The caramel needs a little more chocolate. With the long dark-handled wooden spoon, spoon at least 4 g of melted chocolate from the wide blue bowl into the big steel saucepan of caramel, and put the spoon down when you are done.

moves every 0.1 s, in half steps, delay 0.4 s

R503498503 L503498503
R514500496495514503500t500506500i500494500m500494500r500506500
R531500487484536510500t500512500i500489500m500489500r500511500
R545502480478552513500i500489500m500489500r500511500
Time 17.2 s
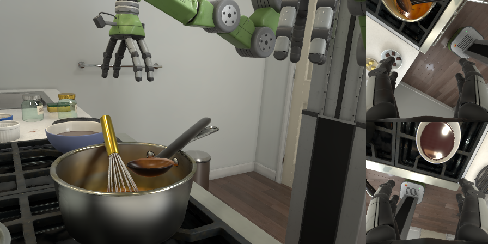C514 R463519452500600495428504569126t518426647i518574647m482574647r482426647e527475495 L538501353496600499544503590126t518574647i518426647m482426647r482574647e591469405

R549500478478556511500t500509499i500489499m500489499r500510499
R548502477476556506500t500506500i500489500m500489500r500511500
R543504476476554504500t500505500i500489500m500489500r500511500
R540508474477554499500t500506500i500488500m500488500r500512500 L499500502
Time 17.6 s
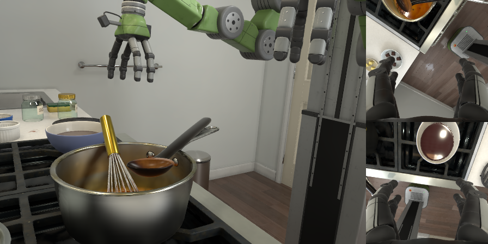C514 R468519449492599487444507583111t518437647i518564647m482564647r482436647e534483497 L538501353496600499544503590126t518574647i518426647m482426647r482574647e591469405

R539506472477552496500t500507500i500489500m500489500r500511500
R539506472478552495500t500508500i500489500m500489500r500511500
R537506474480552493500t500508500i500490500m500490500r500511500
R537506474479550491500t500508500i500495500m500495500r500505500
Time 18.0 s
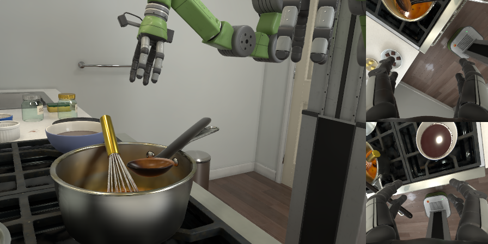C514 R476519444482596477475518595094t518443647i518553647m482553647r482447647e541493500 L539501353496600499544503590126t518574647i518426647m482426647r482574647e591469405

R536506473481548489500t500509500i500496500m500496500r500505500
R533506470480548486500t500509500r500502500
R531508469482548485500t500502500i500490499m500490499r500509499
R530508467482548485500t500515498i500473494m500473494r500526494
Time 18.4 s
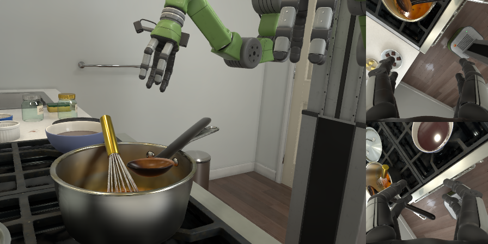C514 R483521438476592470513533593072t518452647i518540647m482540647r482460647e548501501 L538501353496600499544503590126t518574647i518426647m482426647r482574647e591469405

R528506466483548486500t500503500i500496500m500496500r500504500
R527506465484548484500t500501500i500507501m500507501r500493501
R527506465486548483500
R524508465487546481500i500509501m500509501
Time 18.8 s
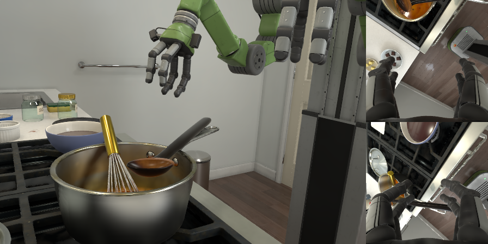C514 R490522431474591467547542578058t518460647i518534646m482534646r482466646e551506500 L538501353496600499544503590126t518574647i518426647m482426647r482574647e591469405

R523508467488546480500
R522510464491546477500
R521510463495546475500
R518510463498546475500
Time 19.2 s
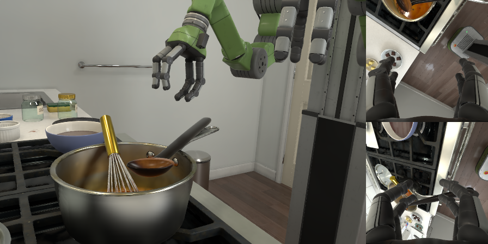C514 R495524423472590467575542552055t518464647i518535647m482535647r482465647e553509496 L538501353496600499544503590126t518574647i518426647m482426647r482574647e591469405

R521510463501546474500
R519510461505546473500
R518512460507546472500
R515512460510546472500
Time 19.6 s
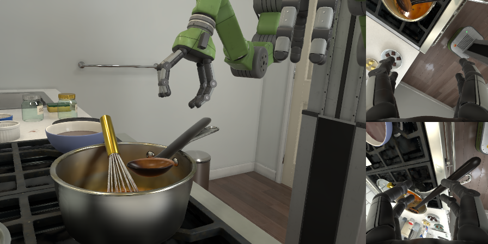C514 R499526415477593471593530522057t518463647i518537647m482536647r482464647e551508490 L538501353496600499544503590126t518574647i518426647m482426647r482574647e591469405

R513514459512546473500
R509508471509534479500
R505502488503516490500
R503498503500504497500
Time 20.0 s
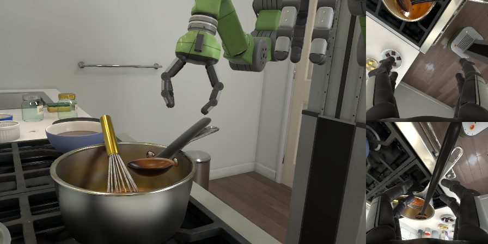C514 R503530407488597481599510489057t518463647i518537647m482537647r482464647e548502480 L538501353496600499544503590126t518574647i518426647m482426647r482574647e591469405

hold
Rt500501500i500499500m500499500r500501500
R500506500503500500500t500505500i500495500m500495500r500505500
R498520493507500498500
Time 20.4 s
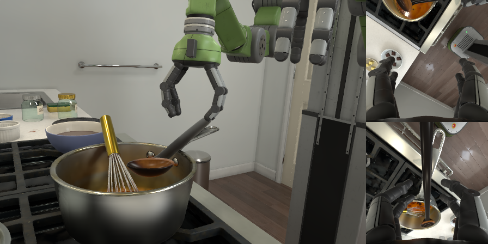C514 R505531401497599489595500470057t518463647i518537647m482537647r482464647e544496471 L538501353496600499544503590126t518574647i518426647m482426647r482574647e591469405

R498526490510502498500t500505500i500495500m500495500r500505500
R498526493507502498500t500505500i500495500m500495500r500505500
R500522497506500499500t500505500i500494500m500494500r500505500
R503520503504500498500t500505500i500494500m500494500r500505500
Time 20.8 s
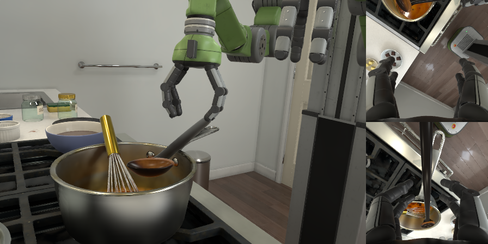C514 R505532401497599490595500470053t518466647i518534647m482534647r482466647e544496471 L538501354496600499544503590126t518574647i518426647m482426647r482574647e591469405

R502518504t500505500i500494500m500494500r500505500
R502518504500500500500t500505500i500494500m500494500r500505500
R500510503t500505500i500494500m500494500r500505500
Rt500505500i500494500m500494500r500505500
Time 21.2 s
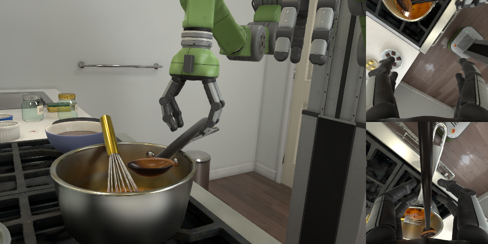C514 R504538399499600496595500469041t518472647i518528647m482528647r482471647e543495468 L538501353496600499544503590126t518574647i518426647m482426647r482574647e591469405

Rt500505500i500494500m500494500r500505500
R502498504t500505500i500494500m500494500r500505500
Rt500505500i500494500m500494500r500505500
Rt500501499i500498499m500497499r500502499
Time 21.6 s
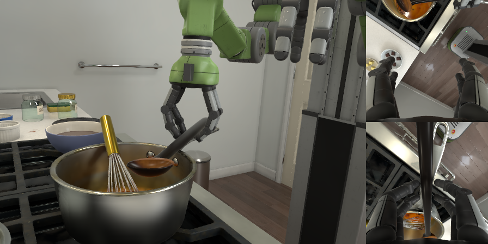C514 R505541399499600497595500469026t518479647i518521647m482521647r482478647e543496467 L538501353496600499544503590126t518574647i518426647m482426647r482574647e591469405

Rt500507497i500488495m500488495r500512496
Rt500514494i500479490m500480490r500521491
Rt500518492i500475488m500476488r500526488
Rt500517493i500476489m500477489r500525489
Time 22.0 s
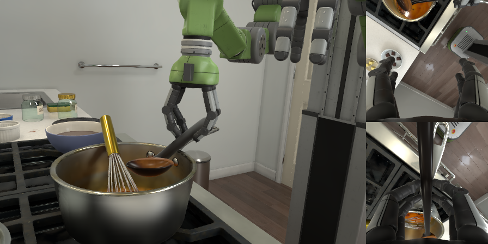C514 R505541399499600497595500469020t518482647i518517648m482517648r482480647e543496467 L538501353496600499544503590126t518574647i518426647m482426647r482574647e591469405

hold
hold
hold
hold
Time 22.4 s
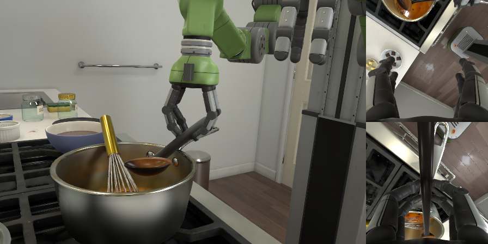C514 R505541400499600497595500469017t518483646i518516646m482515646r482481646e543496467 L538501353496600499544503590126t518574647i518426647m482426647r482574647e591469405

hold
R502498504
R503498505
hold
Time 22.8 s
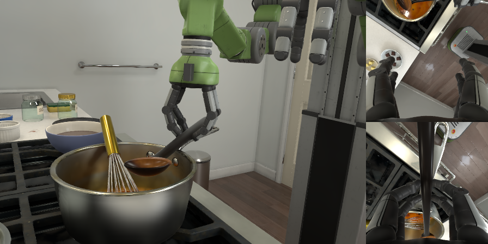C514 R505541400499600497595500469017t518483646i518516646m482515646r482482646e543496467 L538501353496600499544503590126t518574647i518426647m482426647r482574647e591469405

hold
R502496504
R502488504
R502478504
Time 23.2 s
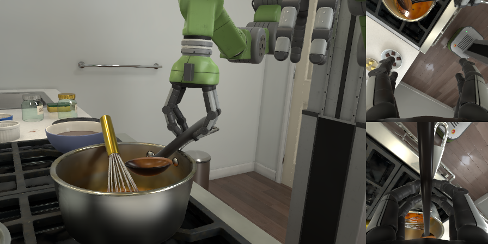C514 R505541400499600497595500469017t518483646i518516646m482515646r482482646e543496468 L538501353496600499544503590126t518574647i518426647m482426647r482574647e591469405

R499472504
R499468504
R496466507
R493464512500498500500
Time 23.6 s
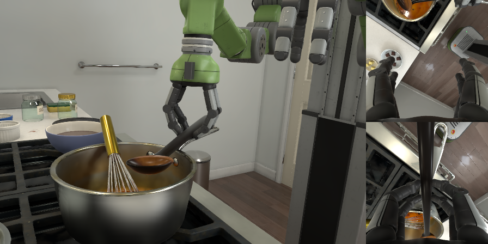C514 R505540400499600497595500469017t518483646i518516646m482515646r482482646e543496468 L538501353496600499544503590126t518574647i518426647m482426647r482574647e591469405

R470462533500494500500
R448460553500490500500
R431464570500486500500
R424472575500484500500
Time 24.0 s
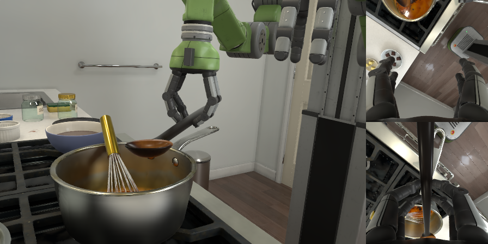C514 R504534400499600497595500469017t518483646i518516646m482515646r482482646e542493467 L538501353496600499544503590126t518574647i518426647m482426647r482574647e591469405

R417484574500484500500
R414490572500484500500
R413494570500484500500
R414496569500484500500
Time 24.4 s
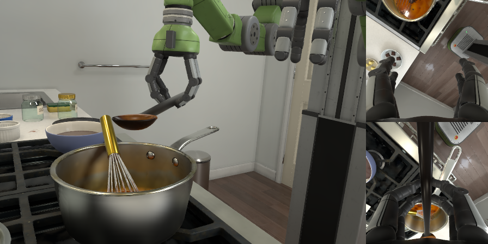C514 R491526413499600496598500479017t518483646i518516646m482515646r482482646e536488474 L538501353496600499544503590126t518574647i518426647m482426647r482574647e591469405

R416498570500486500500
R419498576499488502500
R427498585500492503500e465486536
R439502592
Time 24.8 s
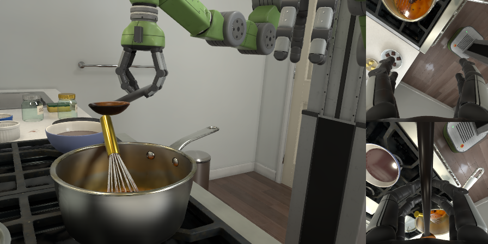C514 R472525427500600496600499490017t518483646i518516646m482515646r482482646e527485480 L538501353496600499544503590126t518574647i518426647m482426647r482574647e591469405

R443508596503500505500
R448518597505500507500
R449522593508500506500
R453524588509500508500
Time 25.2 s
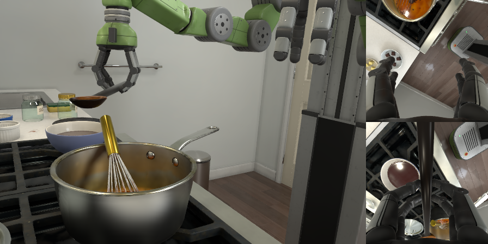C514 R456525443500600496600500496017t518483646i518516646m482515646r482482646e519482487 L538501353496600499544503590126t518574647i518426647m482426647r482574647e591469405

R460520576511500506500
R469516565513500506500
R477508556516500506500
R486504551517500504500
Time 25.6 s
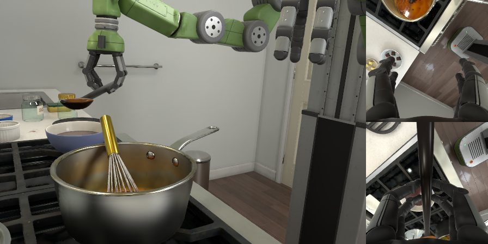C514 R446529460497600500600503496017t518483646i518516646m482515646r482482646e516484494 L538501353496600499544503590126t518574647i518426647m482426647r482574647e591469405

R494498542520500504500
R502496533520500504500
R504494517513500503500
hold
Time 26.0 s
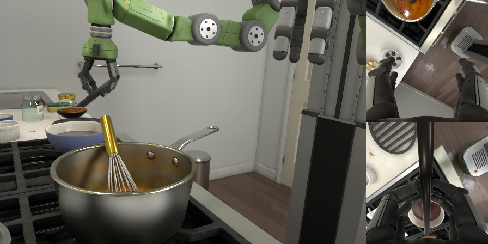C514 R439532474493599510600507497017t518483646i518516646m482515646r482482646e514485498 L538501353496600499544503590126t518574647i518426647m482426647r482574647e591469405

hold
hold
R503498503
hold
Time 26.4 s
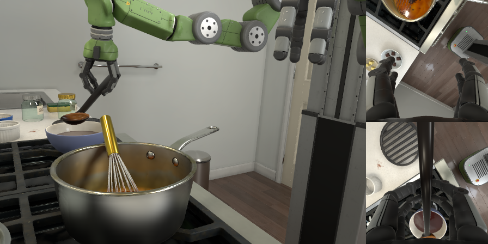C514 R439532480491597521600509498017t518483646i518516646m482515646r482482646e514484498 L538501353496600499544503590126t518574647i518426647m482426647r482574647e591469405

R504500501504500501500
R504500498512500502500
R504500495516498503500
R504500493519498505500
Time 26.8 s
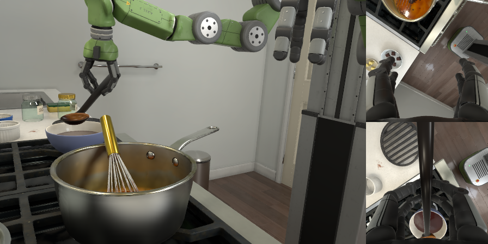C514 R439532480491597521600509498017t518483646i518516646m482515646r482482646e514484497 L538501353496600499544503590126t518574647i518426647m482426647r482574647e591469405

R503500490519498508500
R502498488518496510500
R503498490518496507500
R503500490516496506500
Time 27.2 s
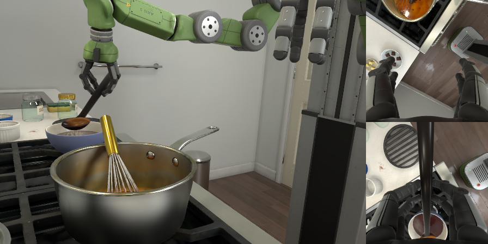C514 R439533479490595529599511500017t518483646i518516646m482515646r482482646e515484495 L538501353496600499544503590126t518574647i518426647m482426647r482574647e591469405

R502500488516498503500m500478490
R501500490513498500500
R501500490511500499500
R502500491511500499500
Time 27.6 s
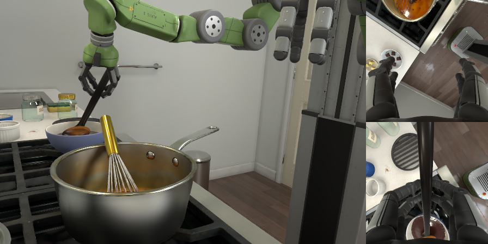C514 R439533477484590541599516503017t518483646i518516646m482515646r482482646e516484491 L538501353496600499544503590126t518574647i518426647m482426647r482574647e591469405

R502500494508500499500
hold
hold
hold
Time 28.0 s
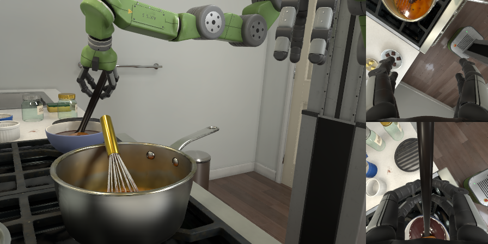C514 R438533474484585550599516506017t518483646i518516646m482515646r482482646e515481486 L538501353496600499544503590126t518574647i518426647m482426647r482574647e591469405

hold
hold
hold
hold
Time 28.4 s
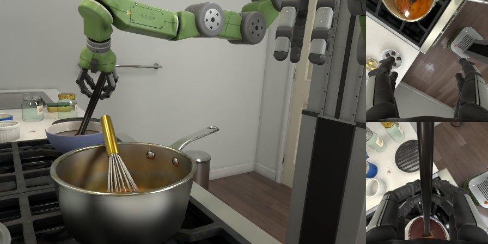C514 R438533474484584552599515506017t518483646i518516646m482515646r482482646e514480484 L538501353496600499544503590126t518574647i518426647m482426647r482574647e591469405

hold
hold
R506496502
hold
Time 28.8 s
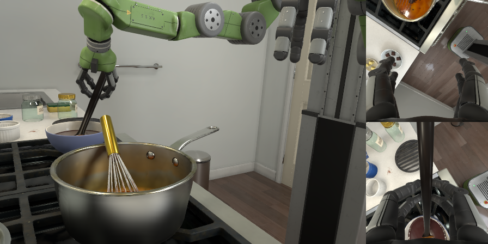C514 R438533474484584552599515506017t518483646i518516646m482515646r482482646e514480484 L538501353496600499544503590126t518574647i518426647m482426647r482574647e591469405

hold
hold
R503504500496502499500
R503508497490502497500
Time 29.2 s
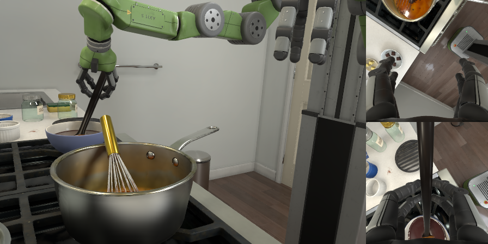C514 R439533474484584552599515506017t518483646i518516646m482515646r482482646e514480484 L538501353496600499544503590126t518574647i518426647m482426647r482574647e591469405

R503512503484502497500
R502514510480504496500
R504516517475504495500
R505516519471504494500
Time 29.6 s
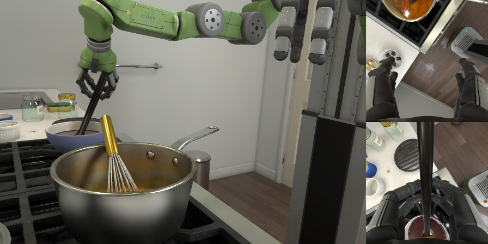C514 R439534473485585550599515505017t518483646i518516646m482515646r482482646e514480484 L538501353496600499544503590126t518574647i518426647m482426647r482574647e591469405

R505522525464504493500
R505524525460504492500
R505528522457502493500
R503526518458502494500
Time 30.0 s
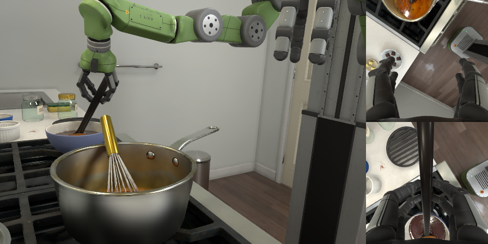C514 R439537474488592537599512501017t518483646i518516646m482515646r482482646e514483488 L538501353496600499544503590126t518574647i518426647m482426647r482574647e591469405

R500514518468500494500
R496498517478500495500
R491488521487500494500
R485484527491500495500
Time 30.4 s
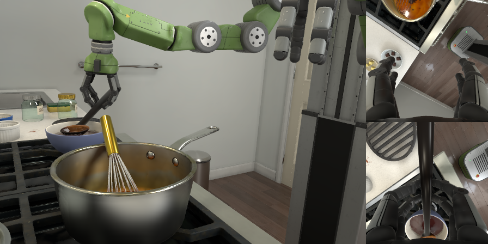C514 R440543478494599510600506496017t518483646i518516646m482515646r482482646e515491499 L538501353496600499544503590126t518574647i518426647m482426647r482574647e591469405

R485484527494500498500
R488484524496500499500
R493486518
R497486513
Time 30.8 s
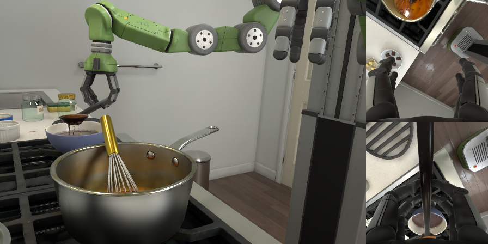C514 R438543481498600496600501496017t518483646i518516646m482515646r482482646e513493505 L538501353496600499544503590126t518574647i518426647m482426647r482574647e591469405

R499490507
R501490506
R501490506
R501490506
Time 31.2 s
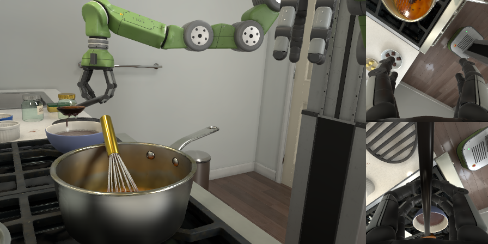C514 R435540485499600493600500496017t518483646i518516646m482515646r482482646e510490508 L538501354496600499544503590126t518574647i518426647m482426647r482574647e591469405

R501492506
R502494504
R505494504
R508490494
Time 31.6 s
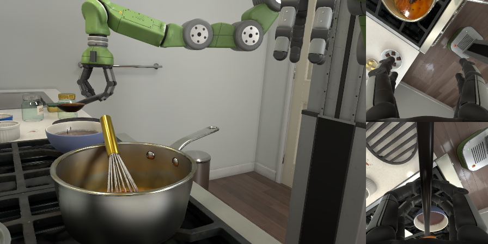C514 R435539487499600493600500496017t518483646i518516646m482515646r482482646e510489509 L538501353496600499544503590126t518574647i518426647m482426647r482574647e591469405

R528470445501500498500
R556448380504500498500
R597432302
R635432251502500501500
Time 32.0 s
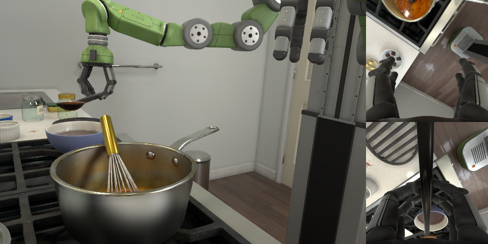C514 R435538487499600493600500496017t518483646i518516646m482515646r482482646e510488509 L538501354496600499544503590126t518574647i518426647m482426647r482574647e591469405

R664460244498498506500
R674496273498498514500t500517493i500477490m500479491r500525489
R646520343503500531500
R604522412509500552500
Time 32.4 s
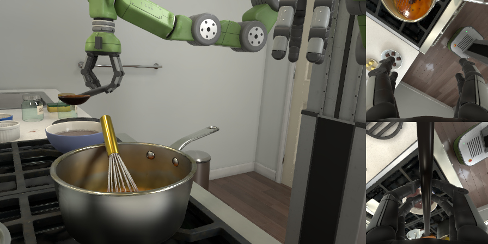C514 R448528458500600495600500495017t518483646i518516646m482515646r482482646e514485498 L538501354496600499544503590126t518574647i518426647m482426647r482574647e591469405

R564522467512498573500
R538518492516498587500
R522512502518496593500
R513506500517494595500
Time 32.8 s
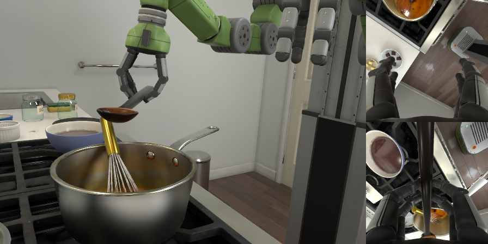C514 R479527417483598498598517496017t518483646i518516646m482516646r482482646e533490476 L539501353496600499544503590126t518574647i518426647m482426647r482574647e591469405

R508502499515492591500
R506500499514492580500
R503500503510492563500
R500500503506494546500
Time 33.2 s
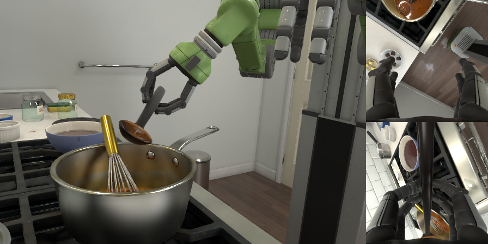C514 R485529415429570507570571503017t518483646i518516646m482516646r482483646e555507478 L538501354496600499544503590126t518574647i518426647m482426647r482574647e591469405

R499502504503496528500
hold
Ri500476489m500477490r500524489
hold
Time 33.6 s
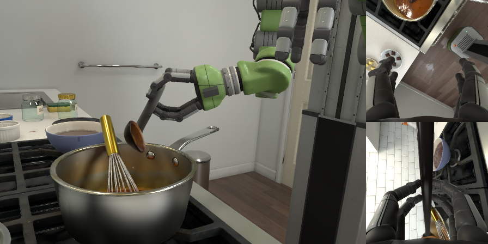C514 R485528414404526506526596513017t518483646i518516646m482516646r482483646e565518484 L538501353496600499544503590126t518574647i518426647m482426647r482574647e591469405

hold
R502498504
hold
hold
